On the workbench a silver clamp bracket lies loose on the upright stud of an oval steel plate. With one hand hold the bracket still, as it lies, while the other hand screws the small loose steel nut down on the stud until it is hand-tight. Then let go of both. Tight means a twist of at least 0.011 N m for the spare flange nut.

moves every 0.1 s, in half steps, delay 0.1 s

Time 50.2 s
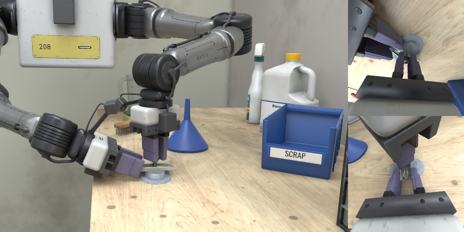C511 R482563436590539519520500402026e379532479 L490560438500600500580500560013e537493501

L500512504500626500500e496494494
L501508503501600498500
L500504500501552498500
L500500500
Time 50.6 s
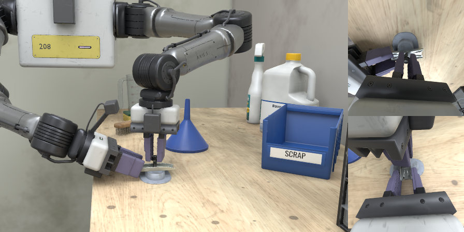C511 R482564436590539519520500402026e379532479 L490560438500600500598500482013e537491501

hold
hold
hold
L501500498500500500510
L501500498500500500506
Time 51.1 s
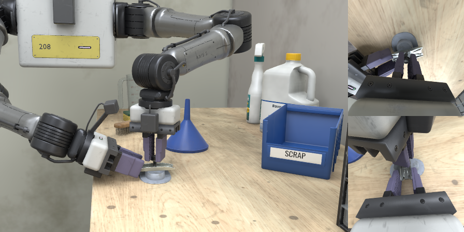C511 R482563436590539519520500402026e378532479 L490560438500600500597500475013e537491501

L500500500
hold
hold
hold
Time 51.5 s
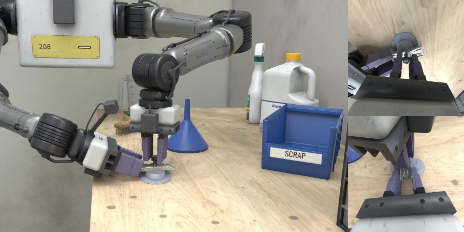C511 R482563436590539519520500402026e378532479 L490560438500600500597500475019e537491501

L500500500500476500500
L500500500500432500500
L500500500500398500500
L500500500500384500500e500502500
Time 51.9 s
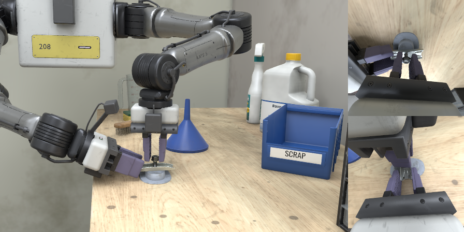C511 R482564436590539519520500402026e378532479 L490560438500600500600500506019e537492501

L500500500500384500500
L501500498500382500500
L500500500500382500500e501504503
L500500500500384500500
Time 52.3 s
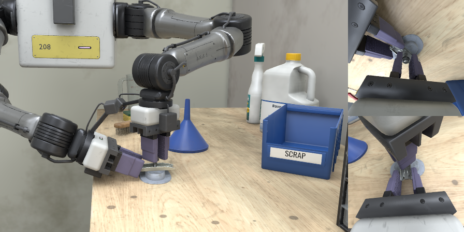C511 R482563436590539519520500402026e378532479 L490560438500600500562500578019e537493501

L500500500500384500500
L502502501500384500500e500504500
L500500500500384500500
L500500500500384500500
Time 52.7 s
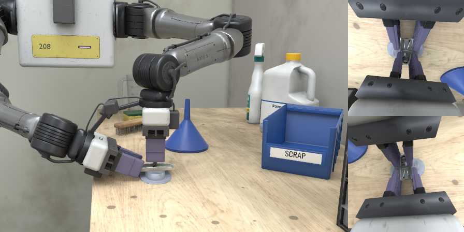C511 R482564436590539519520500402026e379532479 L490560438500600500484500599019e537494501

L500500500500382500500
L500500500500384500500e500502500
L500500500500384500500
L500500500500384500500
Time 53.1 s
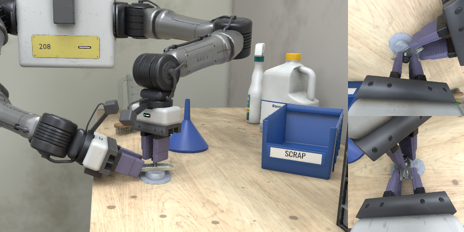C511 R482564436590539519520500402026e379532479 L490560438500600500416500554019e537495502

L500500500500384500500e501504503
L500500500500382500500
L500500500500384500500
L500500500500384500500e501506503
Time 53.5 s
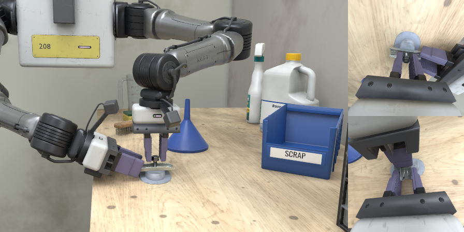C511 R482564436590539519520500402026e379532479 L490560438500600500404500473019e537496502

L500500500500408500500
L498500499500452500500
hold
L500500500
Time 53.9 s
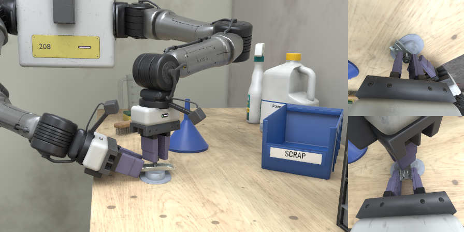C511 R482564436590539519520500402026e379532479 L490560438500600500430500428019e537497502

hold
L500500500500502500495
L500500500
L500500500500500500500
hold
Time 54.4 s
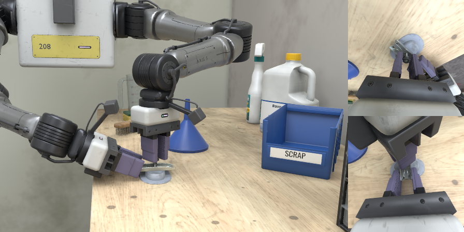C511 R482564436590539519520500402026e379532479 L490560438500600500430500429019e537497502

L500500500500500500495
L500500500500500500496
hold
L500500500500500500496
L500504500500510500500
L499508502500524500500
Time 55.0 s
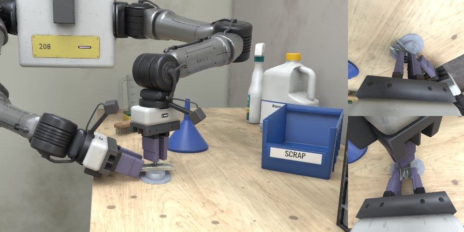C511 R482564436590539519520500402026e379532479 L490560438500600500430500429013e537497502

L500512504500554500500
L500512504500590500500e502494501
L500512504500616500500e498492495
L498512504501624498500
